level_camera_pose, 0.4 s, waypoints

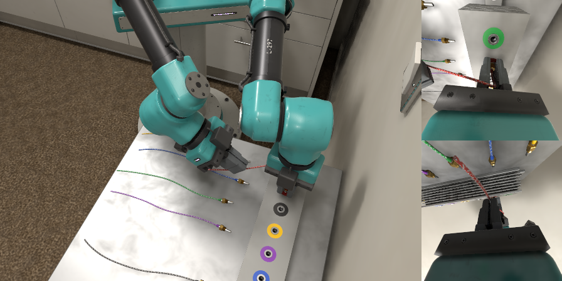R 59 649 409, 75 61 -27, 34 0 94, 1. L 161 663 368, 1 100 -5, 88 -3 -47, 10. Camera 739, 0 81 59, 100 -1 0
R515662352575561473534500594001 L540666342501600495588497453010

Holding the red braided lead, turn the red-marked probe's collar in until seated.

R514663352574561473534500594003 L540665342501600495588497453025
